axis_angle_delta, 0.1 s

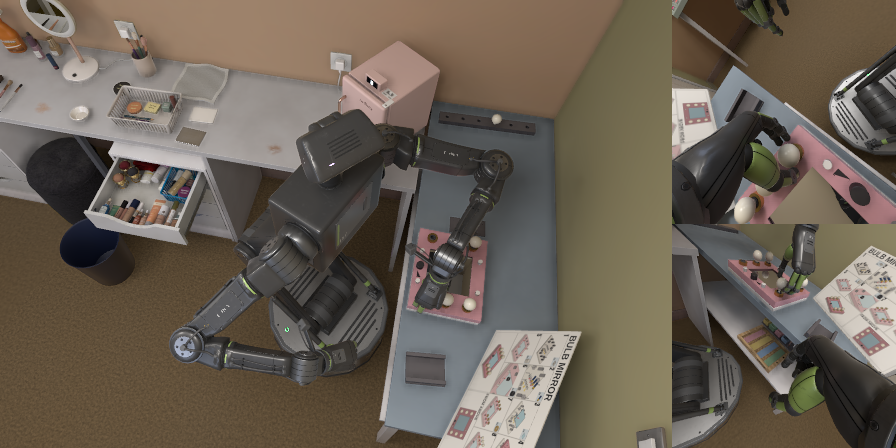R 237 -244 65, -18 20 -96, 65 76 3, 26, tips 15 18 124, 15 75 126, 6 43 74, -10 40 66, -21 39 59. L 349 36 88, -4 36 -93, -10 93 36, 43, tips 15 -18 124, 24 -75 126, 7 -76 125, -10 -40 66, -22 -39 59. Base. Camera 437 -542 1441, -29 40 -87, 81 59 0

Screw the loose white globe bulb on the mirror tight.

right position: 0.0 0.0 0.0; gripper: 2.6; thumb: 0.0 0.0 0.0; index: 0.0 0.0 0.0; middle: 0.0 0.0 0.0; ring: 0.0 0.0 0.0; little: -0.1 0.0 0.0
left position: 0.1 0.0 0.0; rotation: 0.00 0.00 1.00 26.0; gripper: 4.3; thumb: 0.0 0.1 0.0; index: 0.0 0.0 0.0; middle: 0.0 0.0 0.0; ring: 0.0 0.0 0.0; little: 0.0 0.0 0.0
base: 0.0 0.0 0.0
